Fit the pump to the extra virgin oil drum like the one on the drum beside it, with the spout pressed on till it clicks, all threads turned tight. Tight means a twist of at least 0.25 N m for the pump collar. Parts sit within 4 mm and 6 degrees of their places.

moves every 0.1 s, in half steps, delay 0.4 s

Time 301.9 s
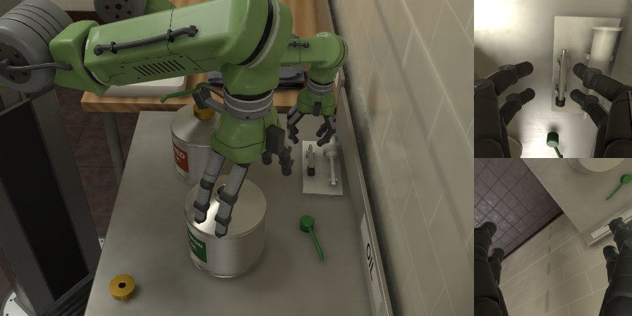C542 R502630375500600500564500577126t518426647i518574647m482574647r482426647e430585398 L544712500492600501599508492045t518531646i518469646m482469646r482531646e471643498

L496510499
L497508499
L498508501
L496510501
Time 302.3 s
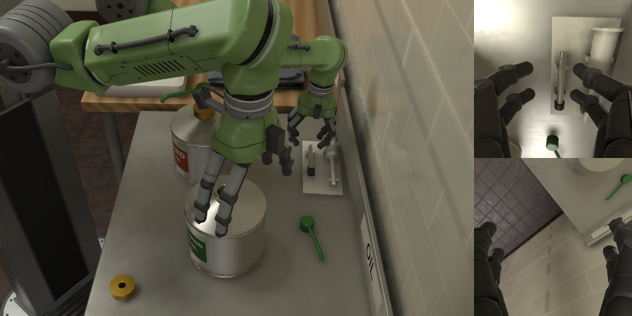C542 R502630375500600500564500577126t518426647i518574647m482574647r482426647e430585398 L545714500493600501599507492045t518531646i518469646m482469646r482531646e472643498

L496510501
L497508499
L497508499
L497508499
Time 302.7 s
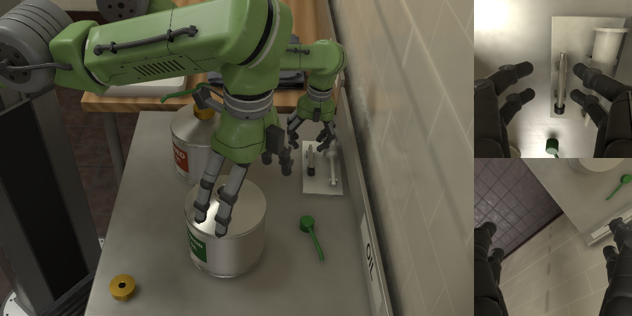C542 R502630375500600500564500577126t518426647i518574647m482574647r482426647e430585398 L545716500493600501599507492045t518531646i518469646m482469646r482531646e472643498

L496510501
L496510501
L496508499
L496506499500500500500
